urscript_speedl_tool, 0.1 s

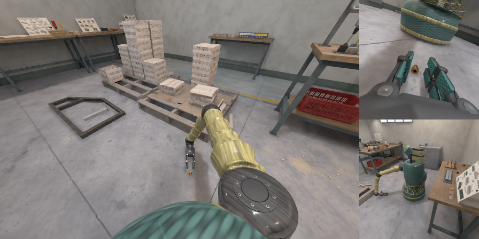R 91 943 517, -2 25 -97, -100 0 2, 36. Base. Camera 1007, 0 64 77, 100 0 0

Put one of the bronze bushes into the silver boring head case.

speedl(in_tool([-0.033, -0.004, 0.016, 0.00, 0.00, 0.00]), a=5)
rq_move(173)
set_base([0.000, 0.000, 0.00])
